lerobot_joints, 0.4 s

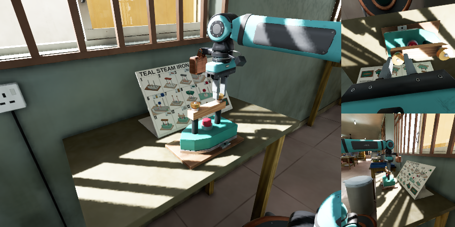R joints -23 -19 103 0 97 8, 416 150 195, 0 0 -100, -25 97 0, 30. Camera -101 584 448, 82 -37 -44, -43 -90 -5
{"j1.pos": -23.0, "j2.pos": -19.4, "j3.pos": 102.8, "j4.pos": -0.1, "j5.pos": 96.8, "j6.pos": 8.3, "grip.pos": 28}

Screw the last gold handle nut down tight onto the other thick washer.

{"j1.pos": -22.9, "j2.pos": -19.5, "j3.pos": 103.0, "j4.pos": 0.1, "j5.pos": 96.7, "j6.pos": 60.7, "grip.pos": 0}
